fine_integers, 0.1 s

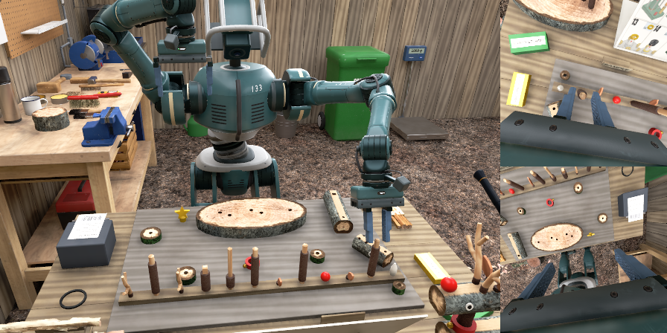R 385 -159 1282, 0 0 -100, 0 -100 0, 110. L 660 275 997, 41 -1 -91, 0 -100 0, 30. Base. Camera 1350 -120 1556, -88 12 -46, 13 99 1
38480,-15881,128175,31415,7,3,11000,65970,27486,99686,30666,-37,6585,2974,0,0,0

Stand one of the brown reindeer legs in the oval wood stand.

38468,-15878,128182,31416,6,2,11000,66468,27487,98585,30657,-43,6615,2974,-13,9,1
